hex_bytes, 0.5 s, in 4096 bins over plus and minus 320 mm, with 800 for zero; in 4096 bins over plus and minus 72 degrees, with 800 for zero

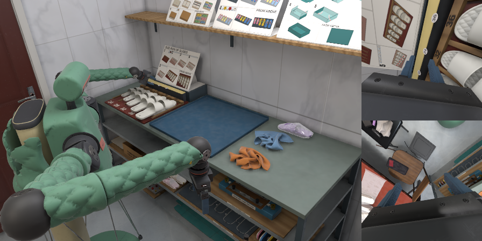R 11 768 798, 0 100 0, -23 0 97, 110. L -291 904 2286, 59 60 54, -44 80 -41, 36. Base. Camera 1043, -4 49 87, 100 8 0

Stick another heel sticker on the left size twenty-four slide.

8038017FE8008008000008168128C6825800804ACB800800800
